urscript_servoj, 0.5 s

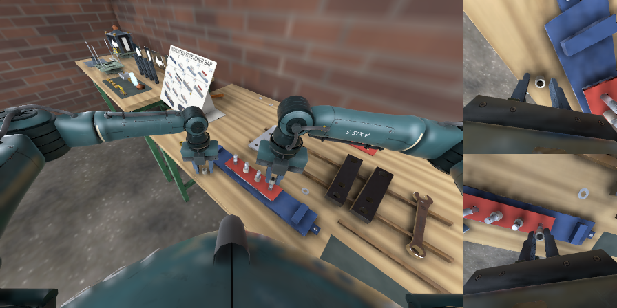R joints 82 40 -83 121 -94 95 -84, 369 -120 86, 0 0 -100, -28 -96 0, 17. L joints 85 30 -98 97 85 -80 71, 459 99 15, 0 0 -100, 6 -100 0, 39. Torso joints 377. Base. Head 0 46. Camera 110 0 456, 70 0 -72, 0 -100 0
servoj([1.4368, 0.6926, -1.4523, 2.1055, -1.6448, 1.6502, -1.4575]) # right
rq_move(215) # right
servoj([1.4865, 0.5151, -1.7089, 1.6845, 1.4760, -1.4012, 1.2381]) # left
rq_move(163) # left
set_torso([0.377])
set_base([0.000, 0.000, 0.0000])
set_head([0.0022, 0.8005])

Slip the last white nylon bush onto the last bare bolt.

servoj([1.4332, 0.6935, -1.4552, 2.1063, -1.6504, 1.6466, -1.4577]) # right
rq_move(255) # right
rq_move(254) # left
set_base([0.000, 0.000, 0.0001])
